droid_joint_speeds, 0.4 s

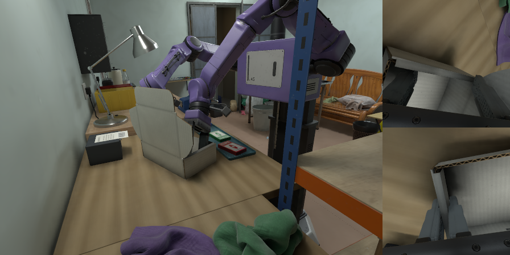R joints 107 1 42 56 -23 -77 44, 612 -54 41, 0 1 -100, -26 97 1, 14. L joints 133 -8 23 96 -57 -53 30, 575 150 61, 41 39 -83, 74 39 55, 88. Torso joints 728. Base. Camera 850 636 340, -45 -83 -33, -87 50 -6

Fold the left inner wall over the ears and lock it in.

[-0.03, -0.02, 0.00, -0.06, 0.01, -0.03, -0.01, 0.90, -0.10, -0.01, -0.04, -0.06, -0.03, 0.06, -0.01, 0.11, -0.001, 0.000, 0.000, 0.000]
